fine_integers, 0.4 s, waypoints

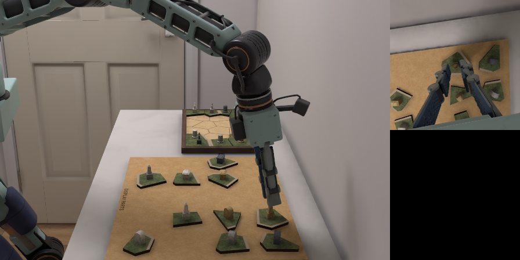R 636 -394 76, 21 0 -98, -3 -100 0, 23. Base. Camera 331 -1270 553, 16 92 -36, 99 -17 1
63589,-39432,7571,31220,-453,3316,2271,0,0,0

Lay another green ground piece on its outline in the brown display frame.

63673,-39435,4390,31210,-468,3311,2438,-64,-96,-2
